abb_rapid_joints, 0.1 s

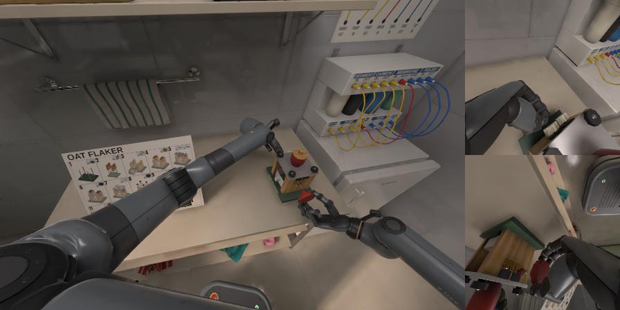R joints -19 67 -12 120 126 -30 118, 459 -221 105, 67 70 23, -7 37 -93, 48, tips 17 14 124, 26 78 125, 6 79 125, -14 43 56. L joints 54 7 -41 56 51 -54 64, 685 -124 108, -25 -70 -67, -92 -3 38, 0, tips 16 -45 121, 24 -51 124, 6 -48 122, -13 -41 64. Torso joints 694. Base. Camera 129 13 649, 68 11 -73, 16 -99 0
T_ROB_R: MoveAbsJ [-19.5,67.5,-11.8,120.0,126.2,-29.8,118.3], vmax, fine, tool0;
T_ROB_R: g_MoveTo 47.6;
T_ROB_R: Set_thumb [16.6,14.3,123.6];
T_ROB_R: Set_index [26.3,77.6,124.5];
T_ROB_R: Set_middle [5.6,79.4,124.6];
T_ROB_R: Set_ring [-13.6,42.9,56.1];
T_ROB_L: MoveAbsJ [54.3,6.5,-40.8,56.1,51.2,-54.0,64.2], vmax, fine, tool0;
T_ROB_L: g_MoveTo 0.0;
T_ROB_L: Set_thumb [16.0,-44.6,121.5];
T_ROB_L: Set_index [23.9,-51.2,124.3];
T_ROB_L: Set_middle [5.6,-47.7,122.3];
T_ROB_L: Set_ring [-13.2,-40.5,63.8];
Set_torso [694.1];
Set_base [0.0,0.0,0.0];

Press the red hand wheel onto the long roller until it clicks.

T_ROB_R: MoveAbsJ [-19.6,67.5,-11.8,120.1,126.2,-29.8,118.2], vmax, fine, tool0;
T_ROB_R: g_MoveTo 32.9;
T_ROB_R: Set_thumb [21.8,59.1,107.7];
T_ROB_R: Set_index [24.4,53.1,118.5];
T_ROB_R: Set_middle [5.6,56.9,118.3];
T_ROB_R: Set_ring [-13.4,42.4,56.5];
T_ROB_L: MoveAbsJ [52.8,7.2,-41.1,59.0,49.6,-54.4,65.7], vmax, fine, tool0;
T_ROB_L: Set_thumb [18.6,-58.4,114.5];
T_ROB_L: Set_index [22.9,-42.3,120.3];
T_ROB_L: Set_middle [5.6,-42.5,119.4];
T_ROB_L: Set_ring [-13.2,-40.5,60.8];
Set_base [0.1,0.0,0.0];
